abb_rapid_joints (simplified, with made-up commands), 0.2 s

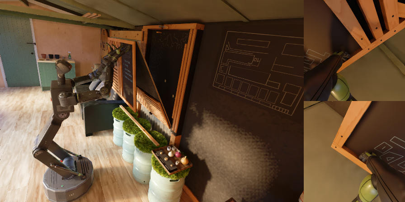R joints 99 11 -45 76 -42 -43 -105, 529 -118 1705, -7 -5 100, 100 0 7, 96, tips 15 -36 106, 21 130 107, 5 129 109, -13 131 104, -30 124 85. L joints 100 12 -48 75 -43 -43 -101, 530 103 1704, -8 4 100, -100 2 -8, 96, tips 15 36 106, 21 -130 107, 5 -130 109, -13 -131 104, -31 -125 83. Torso joints 468. Base. Camera 23 -1579 1761, 49 79 -37, 86 -49 11
T_ROB_R: MoveAbsJ [98.8,11.3,-44.6,76.3,-42.5,-42.6,-104.6], v10, fine, tool0;
T_ROB_R: g_MoveTo 96.0;
T_ROB_R: Set_thumb [14.9,-36.2,106.4];
T_ROB_R: Set_index [21.1,129.5,106.9];
T_ROB_R: Set_middle [4.5,129.5,108.8];
T_ROB_R: Set_ring [-12.7,130.6,104.0];
T_ROB_R: Set_little [-30.3,123.9,84.9];
T_ROB_L: MoveAbsJ [100.4,11.6,-48.1,75.3,-42.9,-43.3,-100.7], v10, fine, tool0;
T_ROB_L: g_MoveTo 96.0;
T_ROB_L: Set_thumb [15.0,36.4,105.8];
T_ROB_L: Set_index [21.4,-129.7,107.0];
T_ROB_L: Set_middle [5.0,-129.5,108.7];
T_ROB_L: Set_ring [-12.6,-130.7,104.4];
T_ROB_L: Set_little [-30.8,-125.5,82.7];
Set_torso [467.8];
Set_base [0.0,0.0,0.0];

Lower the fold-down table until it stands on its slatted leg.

T_ROB_R: MoveAbsJ [99.4,8.4,-43.5,68.1,-54.5,-38.6,-93.8], v200, fine, tool0;
T_ROB_R: Set_thumb [15.4,-36.2,106.3];
T_ROB_R: Set_index [21.0,129.4,107.0];
T_ROB_R: Set_middle [2.5,135.5,106.8];
T_ROB_R: Set_ring [-12.6,130.7,104.0];
T_ROB_R: Set_little [-30.6,124.3,84.5];
T_ROB_L: MoveAbsJ [100.9,9.3,-47.3,68.1,-53.6,-39.9,-91.2], v150, fine, tool0;
T_ROB_L: Set_thumb [15.1,36.3,106.4];
T_ROB_L: Set_middle [5.4,-124.6,112.6];
T_ROB_L: Set_ring [-12.5,-130.7,104.5];
T_ROB_L: Set_little [-30.6,-124.8,83.3];
Set_base [-12.4,0.0,0.0];
